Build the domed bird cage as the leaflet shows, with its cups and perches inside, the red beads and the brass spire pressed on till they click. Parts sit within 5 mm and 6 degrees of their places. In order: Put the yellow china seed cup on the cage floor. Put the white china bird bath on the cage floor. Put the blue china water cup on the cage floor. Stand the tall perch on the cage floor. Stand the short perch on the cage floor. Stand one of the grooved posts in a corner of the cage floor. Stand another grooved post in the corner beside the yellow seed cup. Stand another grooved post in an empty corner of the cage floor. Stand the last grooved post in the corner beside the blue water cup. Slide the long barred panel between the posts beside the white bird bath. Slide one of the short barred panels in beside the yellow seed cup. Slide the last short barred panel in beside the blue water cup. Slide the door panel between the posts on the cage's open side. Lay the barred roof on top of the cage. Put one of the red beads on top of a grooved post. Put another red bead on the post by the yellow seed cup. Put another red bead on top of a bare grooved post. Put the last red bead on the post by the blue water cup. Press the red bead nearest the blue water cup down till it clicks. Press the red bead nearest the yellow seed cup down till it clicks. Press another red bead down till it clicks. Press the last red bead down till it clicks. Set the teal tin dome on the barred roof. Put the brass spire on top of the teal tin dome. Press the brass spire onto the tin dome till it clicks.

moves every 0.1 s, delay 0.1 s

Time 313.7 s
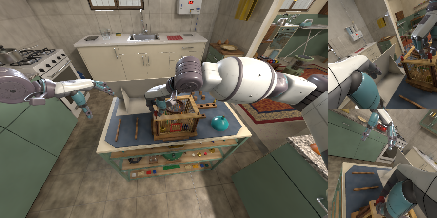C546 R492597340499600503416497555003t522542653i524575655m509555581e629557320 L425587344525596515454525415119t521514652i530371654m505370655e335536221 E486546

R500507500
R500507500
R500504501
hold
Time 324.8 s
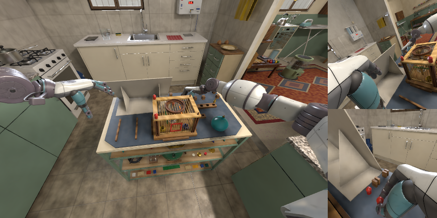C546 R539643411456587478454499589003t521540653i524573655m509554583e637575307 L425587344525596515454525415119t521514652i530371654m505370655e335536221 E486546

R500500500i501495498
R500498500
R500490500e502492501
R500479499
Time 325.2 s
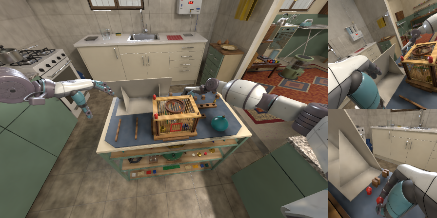C546 R539643411456587478454499589004t521540653i524573655m509555581e637575307 L425587344525596515454525415119t521514652i530371654m505370655e335536221 E486546

R500466499
R500458498500501500500
R501451498500503500500
R501450495499507500500t501506499e514476493
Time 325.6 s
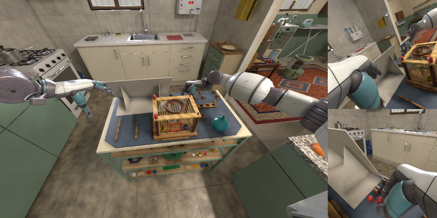C546 R539627410455587479455499589004t522540653i524573655m509555581e640569307 L425587344525596515454525415119t521514652i530371654m505370655e335536221 E486546

R502451492500511500500e517472490
R503452488500514500500t501507498i501493498m500500499
R504454482500516501500t501508498i501492498
R504457477499516501500t501509497i501491497m500501498
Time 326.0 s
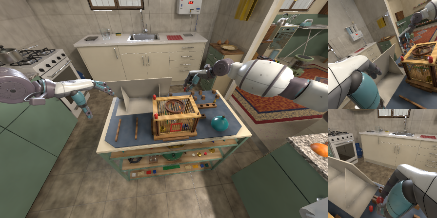C546 R540606406452587487472499596003t522541653i524573655m509555581e647558302 L425587344525596515454525415119t521514652i530371654m505370655e335536221 E486546

R505460473499516501500t501510497i501490497
R504463470500516501500t502511497i502489497
R504472467500514500500m500500499
R504484467499511500500
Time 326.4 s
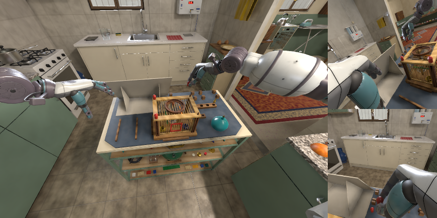C546 R542589395449586499496498600003t522541653i524573655m509556579e656551292 L425587344525596515454525415119t521514652i530371654m505370655e335536221 E486546

R504502471499507500500
R503517478499503500500
R502523488t501509498i501491497
R501520497t501506499i501494498
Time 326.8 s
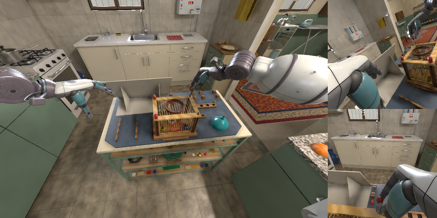C546 R543591384450586504505499600003t522541653i524573655m509556579e661548285 L425587344525596515455525415119t521514652i530371654m505370655e335536221 E486546

R500512500t501505499i500495499m500500501
R499504500500500500500m500500502
Rm500499502
Ri501495498
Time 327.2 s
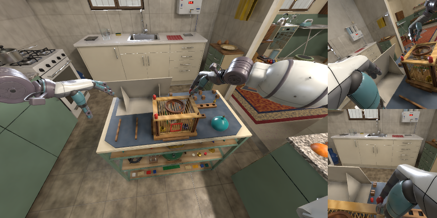C546 R543596383449586503505499600004t522540653i524573656m509556580e661549283 L425587344525596515454525415119t521514652i530371654m505370655e335536221 E486546

hold
R501503499503500501500
R501504498505500502500
R500503497504500502500i501494498m500500501
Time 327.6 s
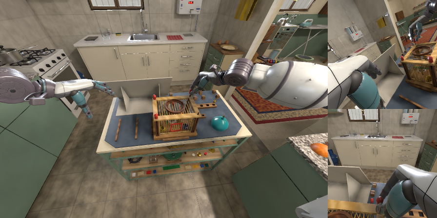C546 R543596383449586506505496600003t522540653i524573655m509555581e662549283 L425587344525596515454525415119t521514652i530371654m505370655e335536220 E486546

Ri501495499
hold
hold
hold
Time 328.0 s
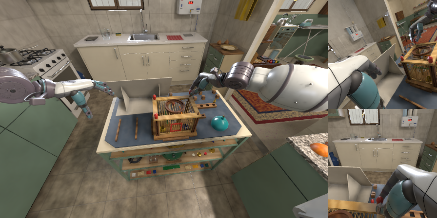C546 R543597383448585508505494600003t522540653i524573655m509555582e662549281 L425587344525596515454525415119t521514652i530371654m505370655e335536221 E486546

hold
R501503500501500499500
R501507501
R501509501
R500508500
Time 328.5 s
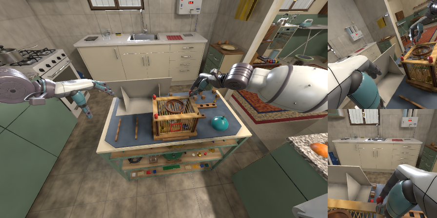C546 R543598383448585509505493600003t522540653i524573655m509555582e662549281 L425587344525596515454525415119t521514652i530371654m505370655e335536221 E486546

R500504500
hold
hold
hold
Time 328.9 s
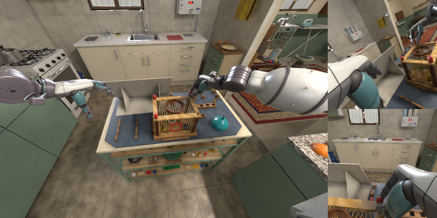C546 R544600383448585509505493600003t522540653i524573655m509555582e662550281 L425587344525596515454525415119t521514652i530371654m505370655e335536221 E486546

R500502500
R499504499
R499504499
R500501500501500500500
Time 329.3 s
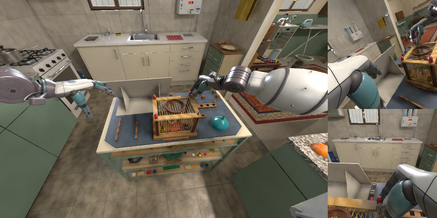C546 R543601383448585509505493600003t522540653i524573655m509555582e662550281 L425587344525596515454525415119t521514652i530371654m505370655e335536221 E486546

hold
R500500500
Rt501504499i500496499
Rt500501500i500499500
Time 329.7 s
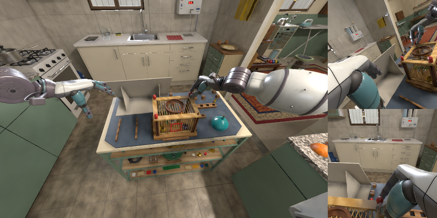C546 R543601383448585509505492600003t522540653i524573655m509555582e662550281 L425587344525596515454525415119t521514652i530371654m505370655e335536221 E486546

Rt500499500i500501500
hold
Rt500499500i500501500
Rt500499500
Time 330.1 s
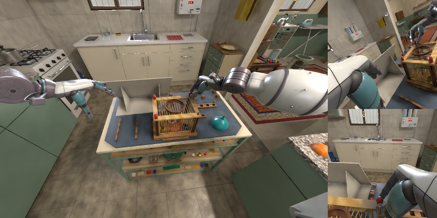C546 R543601383448585509505492600005t522539653i524575655m509555582e662550281 L425587344525596515454525415119t521514652i530371654m505370655e335536221 E486546

Rt500497500i500503500
Rt500494500i499507500m500500503
Rt500492500i499509499m500499506
Rt500495500m500500505
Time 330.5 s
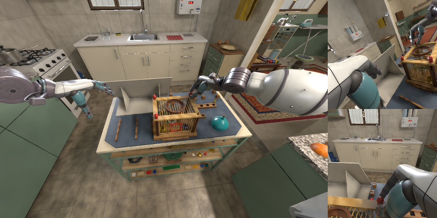C546 R543601383448585509505492600010t521536653i524578655m509555582e662550281 L425587344525596515454525415119t521514652i530371654m505370655e335536221 E486546

Rt500498500m500501505
Ri499501500m500500503
Rm500500503
Rm500500503
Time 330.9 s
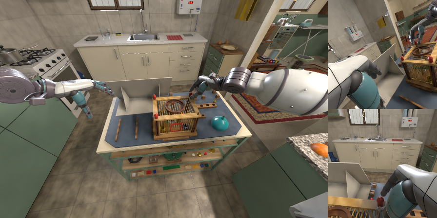C546 R543601383448585509505492600018t521531653i523585655m509554590e662550281 L425587344525596515454525415119t521514652i530371654m505370655e335536221 E486546

hold
Rm500500502
hold
R500498500t500501500i500499500
R500489500
R500479501500499500500e501491500
